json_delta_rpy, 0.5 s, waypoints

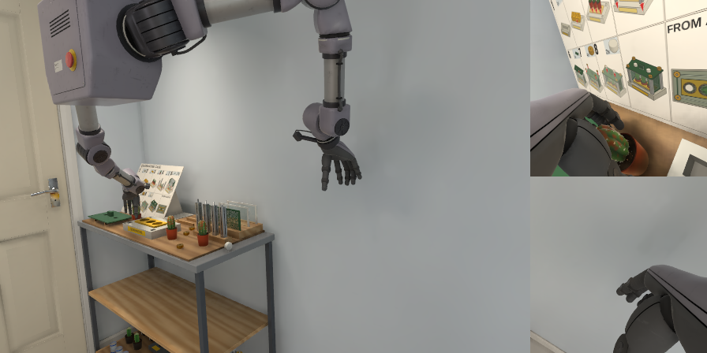R 487 -386 280, 0 0 -100, 100 0 0, 96, tips 15 -12 123, 26 105 124, 5 106 125, -16 106 122, -40 102 103. L 399 668 56, 0 0 -100, -50 -87 0, 60, tips 15 -9 125, 24 -84 125, 5 -84 125, -14 -85 122, -35 -81 111. Base. Camera -399 -882 453, 75 65 -14, 65 -76 -4

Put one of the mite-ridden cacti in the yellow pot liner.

{"right": {"position": {"x": -0.1, "y": 0.1, "z": 0.0}}, "left": {"position": {"x": -0.6, "y": 0.8, "z": -1.8}, "rotation": {"roll": 0.2, "pitch": 0.0, "yaw": 0.1}, "grip": 0.53, "thumb": {"thumb_x": 0.0, "thumb_y": -6.0, "thumb_z": 0.0}, "index": {"index_x": -0.5, "index_y": 6.7, "index_z": 0.0}, "middle": {"middle_x": 0.0, "middle_y": 6.6, "middle_z": 0.0}, "ring": {"ring_x": 0.5, "ring_y": 6.7, "ring_z": 0.0}, "little": {"little_x": -0.5, "little_y": -1.2, "little_z": -2.0}}}
